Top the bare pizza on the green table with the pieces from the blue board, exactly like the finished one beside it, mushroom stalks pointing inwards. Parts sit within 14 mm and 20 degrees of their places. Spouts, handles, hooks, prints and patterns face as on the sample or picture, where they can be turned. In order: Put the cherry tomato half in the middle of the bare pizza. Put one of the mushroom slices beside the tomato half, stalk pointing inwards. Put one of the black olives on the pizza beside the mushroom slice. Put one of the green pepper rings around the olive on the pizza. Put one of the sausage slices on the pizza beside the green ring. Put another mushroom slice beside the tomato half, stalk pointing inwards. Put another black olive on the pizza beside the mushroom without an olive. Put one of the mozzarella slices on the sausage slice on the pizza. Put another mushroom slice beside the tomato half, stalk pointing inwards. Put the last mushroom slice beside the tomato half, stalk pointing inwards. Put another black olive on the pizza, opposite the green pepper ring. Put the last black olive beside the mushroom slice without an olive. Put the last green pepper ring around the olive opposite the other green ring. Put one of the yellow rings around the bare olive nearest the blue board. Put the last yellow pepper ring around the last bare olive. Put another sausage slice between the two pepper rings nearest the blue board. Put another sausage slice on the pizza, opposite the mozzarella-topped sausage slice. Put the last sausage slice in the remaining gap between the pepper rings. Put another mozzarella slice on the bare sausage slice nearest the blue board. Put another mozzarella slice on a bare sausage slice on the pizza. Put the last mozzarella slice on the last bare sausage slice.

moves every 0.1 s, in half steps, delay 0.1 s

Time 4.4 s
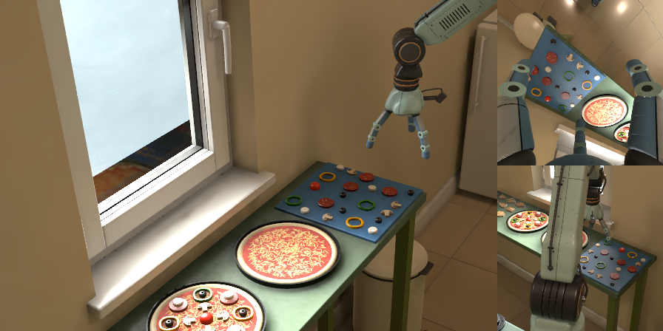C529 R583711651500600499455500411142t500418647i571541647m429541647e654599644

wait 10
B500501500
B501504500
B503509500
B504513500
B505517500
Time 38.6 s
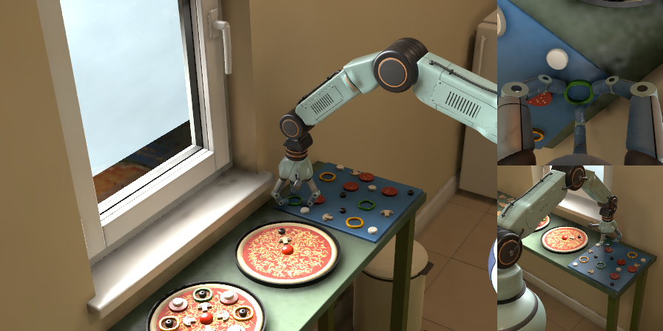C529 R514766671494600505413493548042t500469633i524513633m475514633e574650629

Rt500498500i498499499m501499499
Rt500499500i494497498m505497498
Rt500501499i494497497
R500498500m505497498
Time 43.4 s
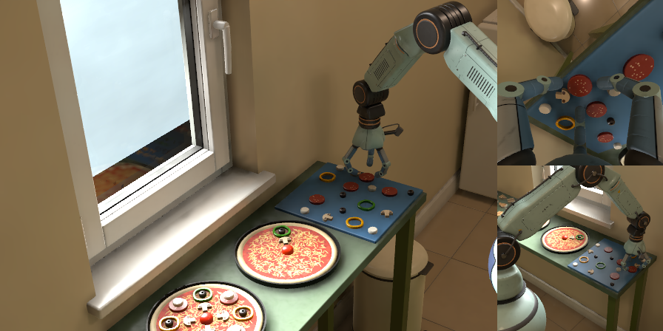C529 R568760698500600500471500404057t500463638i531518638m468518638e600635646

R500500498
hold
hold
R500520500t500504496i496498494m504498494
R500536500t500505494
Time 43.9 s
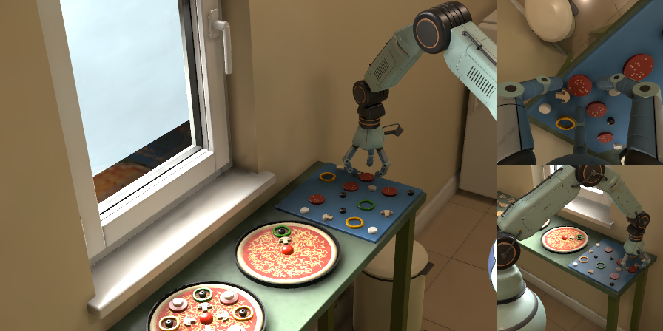C529 R568760698500600500470500405057t500463638i531518638m468518638e600635646

R500532502m504498496
R500518502i496498499m504498499
R500506500i495497500m504498500
Rt500501500m505497500
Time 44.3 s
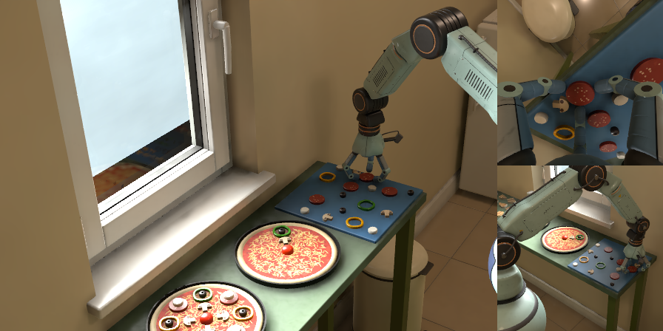C529 R568766698500600500470500405047t500468633i527516633m473516633e599639648

Rt500497504i495497500m505497500
Ri498499500m502499500
Rt500502500i497499498m503499498
Rt500505497i495498497m504498497
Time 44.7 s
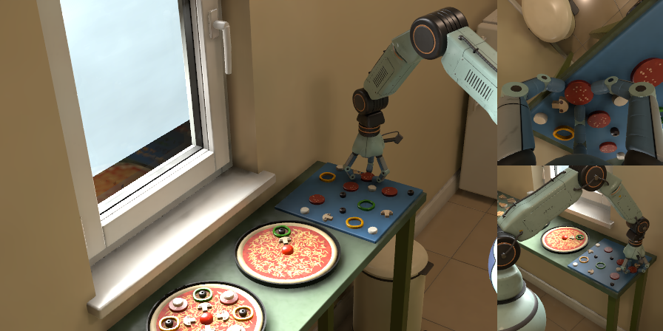C529 R568766698500600500470500405042t500466635i523513633m476513633e599639648

hold
Rt500503497i495498498m504498498
R500500500
R500490500i497498499
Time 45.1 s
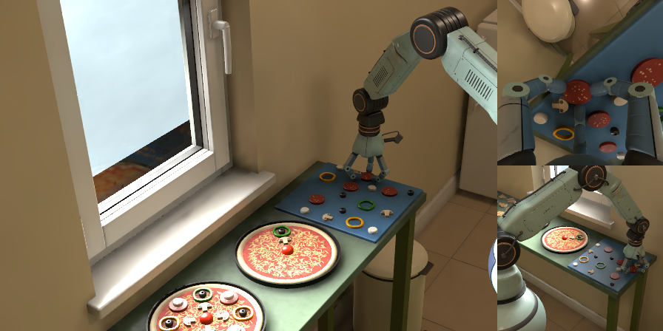C529 R568766698500600500470500405037t500469633i521512632m478512631e599639648

R498476498
R485464486
R470460469t500502500
R445466447
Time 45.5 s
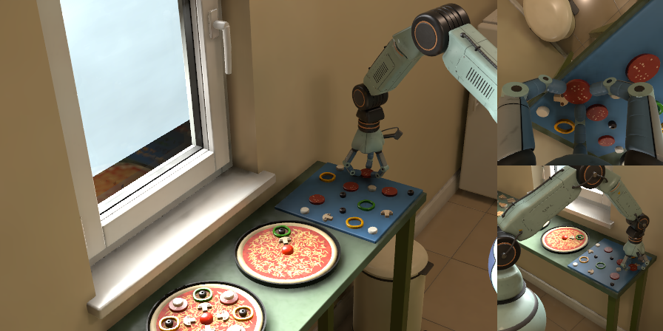C529 R567761697500600500470500405037t500469632i521512632m478512631e599636646

R426472429
R415484418
R415496416i496498498
R413500419
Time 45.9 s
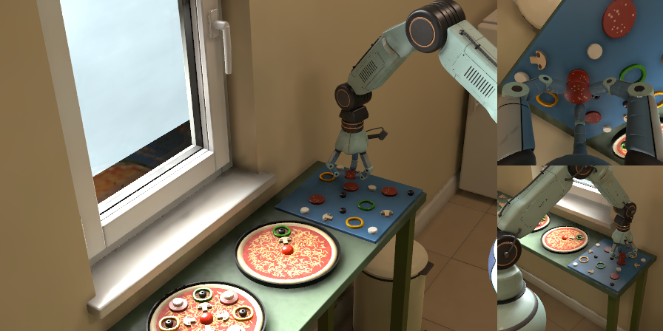C529 R552756683500600500470500405037t500469633i521512632m478512631e593631636

R413500419
R415500418
R415500418
R415500418
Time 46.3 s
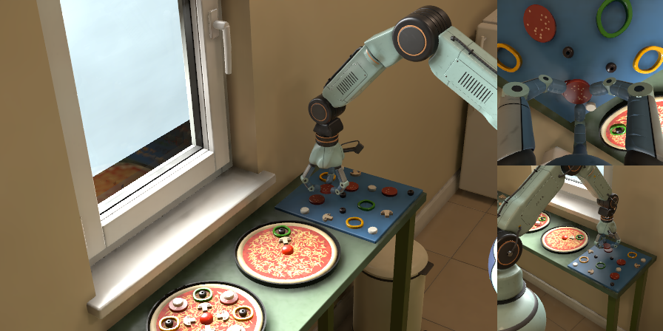C529 R534756665500600500470500405037t500469633i521512632m478512631e583632627

R415502418
R416500420
R413500419
R415500418
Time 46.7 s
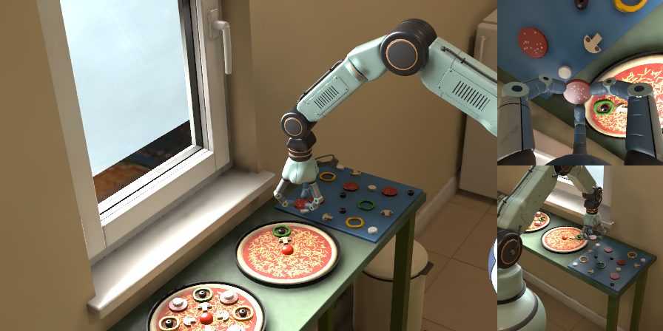C529 R516756647501600500470500405037t500469633i521512632m478512631e575636617

R417500418
R422502423
R433506435
R453514456
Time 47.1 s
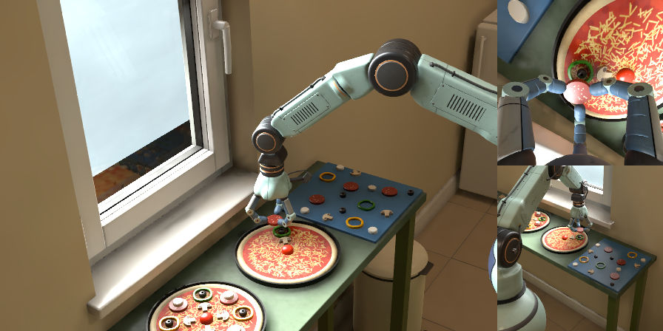C529 R498756630501600500470500404037t500469633i521512632m478512631e566644608

R471522473
R486530488
R495534497
R500530500
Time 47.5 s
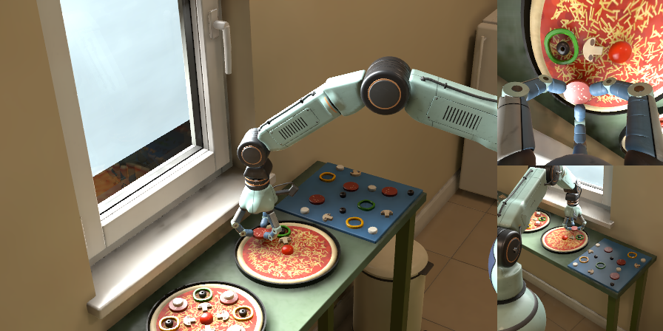C529 R491760623501600500470500404037t500469633i521512632m478512631e562652605

R500518500
R502508500
hold
hold
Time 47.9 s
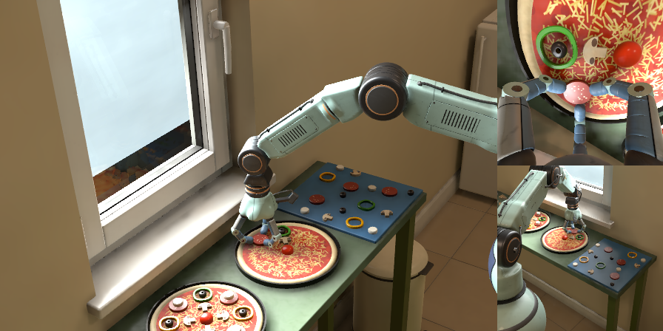C529 R491764623500600500470500404037t500469633i521512632m478512631e561655605

hold
R500498502t500501500i498499499m502499499
R500494500t500500501i500499500m501500500
R500480500t500498503i502501500m498501500
R500470500t500496505i504502500m496502500
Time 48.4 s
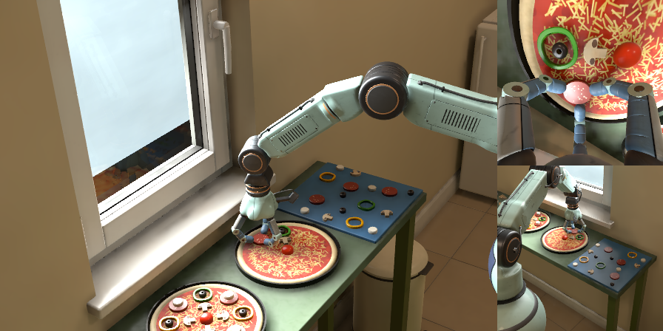C529 R491764623500600500470500404037t500469633i521512632m478512631e562654605

R500476500t500497503i507504501m494504502
Rt500500498i506504502m494503502
Rt500501497i505503502m496503502
hold
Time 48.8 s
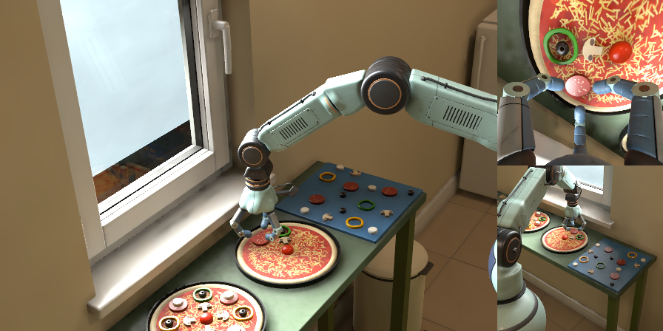C529 R491759623500600500470500404047t500466637i526515633m473515633e562651605

R504498501t500505498i497499499m503498499
R526490509500498500500t500503498
R552480517500496500500t500504499
R584480527500494500500t500501499i498499499m502499499
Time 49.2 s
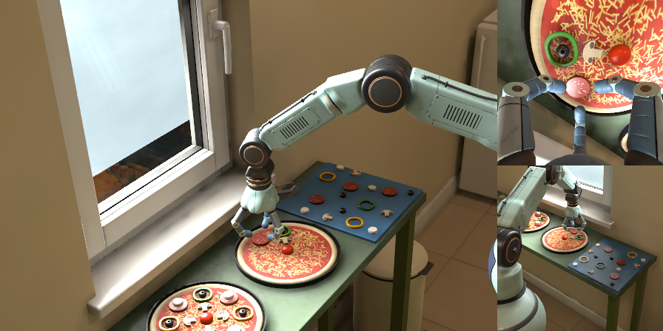C529 R493759624500600500471500404044t500470633i526515633m474515633e564649605

R611486536500492500500t500501500i499499500m501500500
R621492538500492500500t500498500i498498499m503499499
R623496540500492500500t500501500i500500501m500500501
R621500538500492498500t500501500
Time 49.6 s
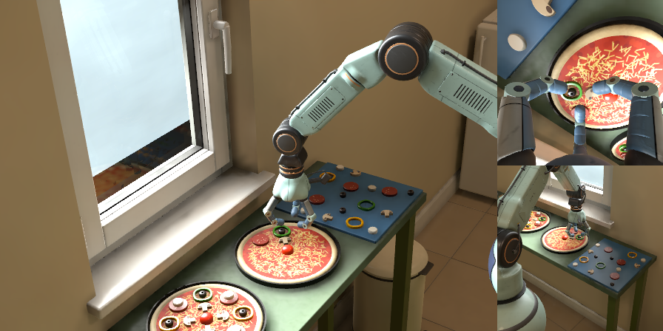C529 R515756631499600500476500403041t500471633i524514632m476514632e574632609

R623500540500492498500t500501500
R621500538500492498500
R623500538502490498500
R621500538502490498500i500500499
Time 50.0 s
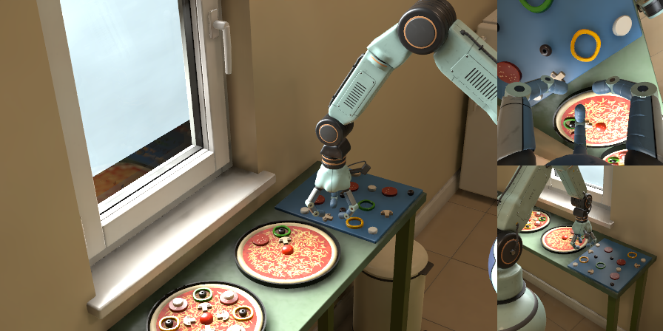C529 R541756639499600500482500402040t500472633i525514633m475514633e585621615

R617502539500492498500
R604510533500494498500
R587518528500494498500
R561522519
